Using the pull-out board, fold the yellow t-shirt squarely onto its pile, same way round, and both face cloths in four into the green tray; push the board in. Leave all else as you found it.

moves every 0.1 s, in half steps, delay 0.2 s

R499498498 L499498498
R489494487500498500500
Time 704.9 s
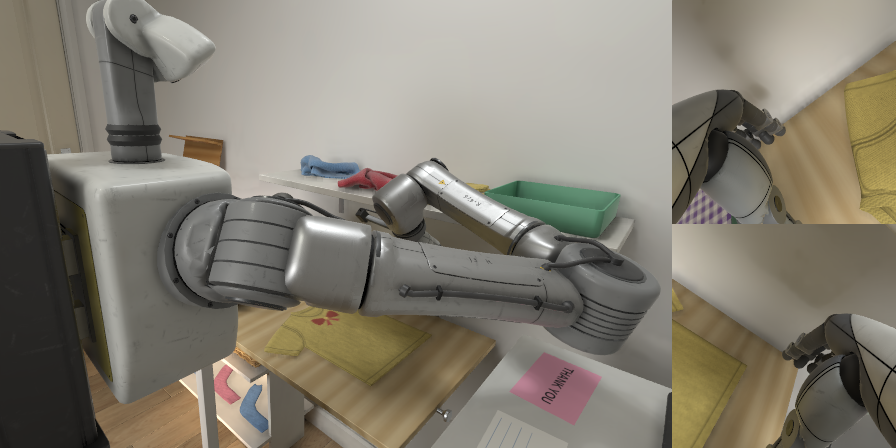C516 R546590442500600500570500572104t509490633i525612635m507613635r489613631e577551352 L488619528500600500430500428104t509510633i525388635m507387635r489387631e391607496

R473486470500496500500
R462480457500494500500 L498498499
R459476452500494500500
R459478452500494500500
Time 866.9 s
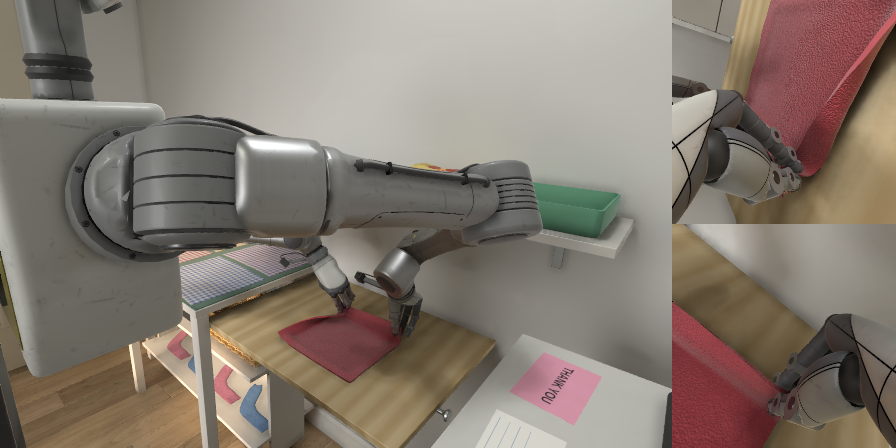C516 R545633465494600504556500583000t518545635i526556636m508554637r489552632e555529376 L510634497534587535451485586000t518455635i526442637m504447635r489449631e395575494

Rt506541477 Lt506459477
Rt506541477 Lt506459477
Rt506541477 L498500501t506459477
Rt506541477 Lt506459477
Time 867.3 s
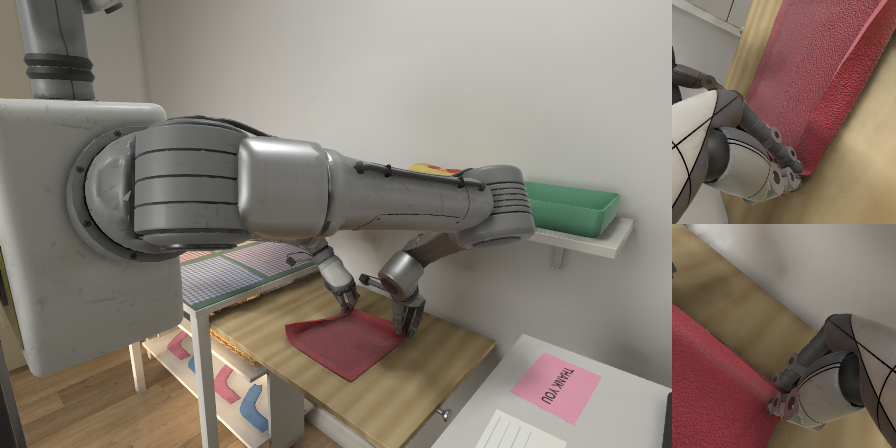C516 R547635468494600504556500583000t518545635i526556636m508554637r489552632e554531378 L512635499530591529448490585000t518455635i526442637m504447635r489449631e401574494

Rt506541477 Lt506459477
Rt506541477 Lt506459477
Rt505538479i493476488m497487492r500501500 Lt505461478i494525488m501509494r500499500
R502500499t502521490i496489495m498497496r500508500 L495498505t502478489i497511495m501500498r500492501
R504500501t499497498i499508500m499513500r500519502 L494498507t499504497i499493499m502487500r500481502
R504498501t497483500i500514499m500518501r500519500 L494498509t497517500i499485500m501483501r500481500
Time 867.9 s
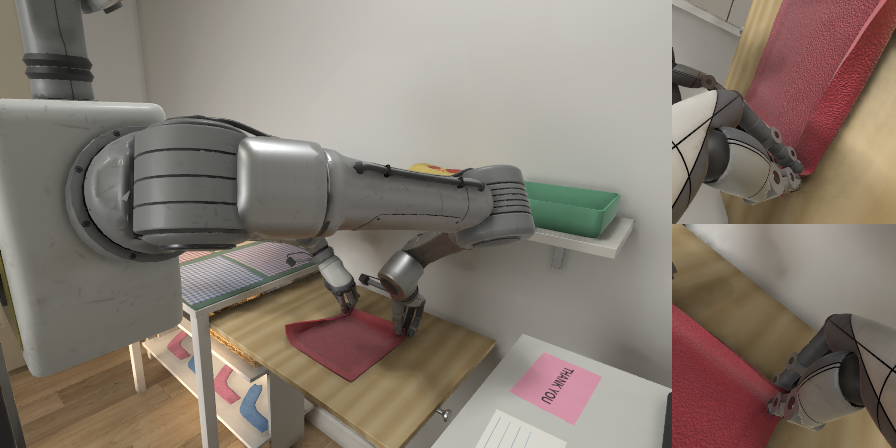C516 R547635468494600504556500583000t518545635i526556636m508554637r489552632e554531378 L512635499530591529448490585000t518455635i526442637m505447635r489449631e401574494

R504498501t497480501i499515499m500516500 L494498509t497519501i499485499m501482502r500487499
R503498503t498486501i499510499 L494496507i499489498
R503498503500500500500t499496500i499503499m500502499 L492496506t499504500i499494498m500497500
R503496503i500499500 L489496512m500501500
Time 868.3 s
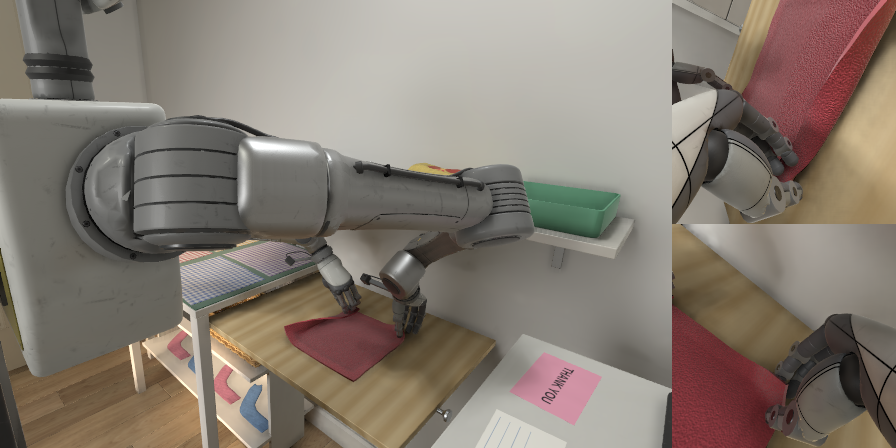C516 R548635468495600504556500583023t516532634i526570636m507571636r489572632e554531378 L511635501529591530447490584022t516468634i525429636m506429635r488428632e400573494

R503496503t500501500m500499500 L486496515t500499500i501502501
R505496503 L481496518i501504501
R506496502 L480496520
R506496502 L480496520
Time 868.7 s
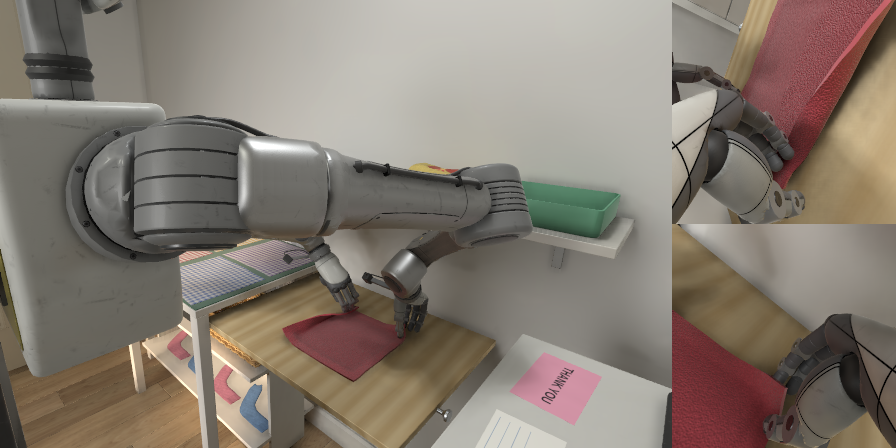C516 R549635469495600504556500583029t515528634i525573636m507573635r489573632e554531379 L509635503529591530447490584030t515472634i524424635m506427635r488426632e398573495

R506494502 L481494518
R506492500 L481492518500496500500
R505488497 L480488513498494499500
R503482495 L482482508494488500500
